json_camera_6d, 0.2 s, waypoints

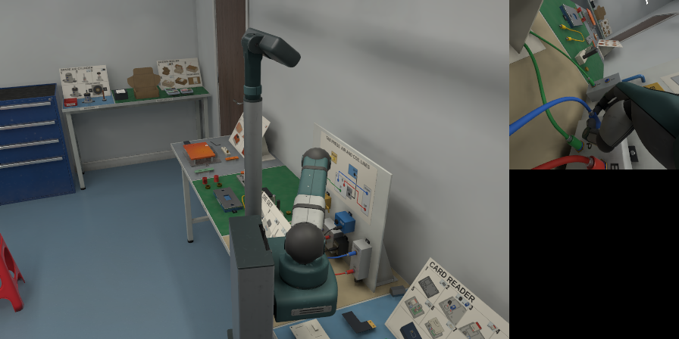R 275 282 1961, 34 72 60, -19 -57 80, 2, tips 19 34 107, 18 58 108, 7 45 62. Base. Camera 2063, 0 -90 -44
{"arm": {"position": [0.275, 0.282, 1.961], "rotation": [-0.920, 0.387, 0.059, -0.190, -0.573, 0.797], "gripper": 0.002, "thumb": [0.019, 0.034, 0.107], "index": [0.018, 0.058, 0.108], "middle": [0.007, 0.045, 0.062]}, "base": [0.000, 0.000, 0.000]}

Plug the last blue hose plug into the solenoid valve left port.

{"arm": {"position": [0.274, 0.282, 1.961], "rotation": [-0.890, 0.456, -0.026, -0.263, -0.464, 0.846], "gripper": 0.000, "thumb": [0.021, 0.052, 0.097], "index": [0.022, 0.041, 0.096], "middle": [0.007, 0.045, 0.062]}, "base": [0.000, 0.000, 0.000]}
